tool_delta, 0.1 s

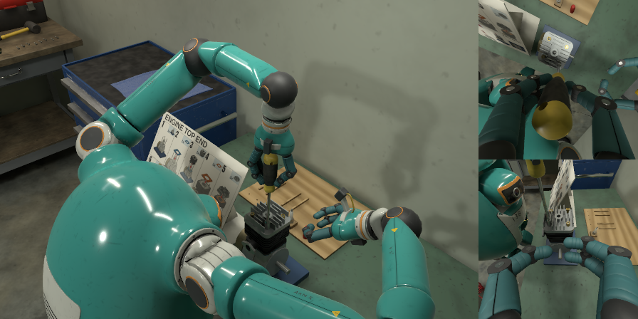R 172 729 728, -59 56 58, 71 1 70, 16, tips 0 -17 129, 12 16 130, -12 16 131. L 75 642 786, -2 100 4, 88 4 -48, 17, tips 0 17 145, 12 -17 146, -12 -17 146. Base. Camera 1017, 0 60 80, 100 0 0

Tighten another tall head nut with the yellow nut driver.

R500500500500500500501t500499500i500500500m500500500 L499499501499503556485t500485494i500510497m500514494
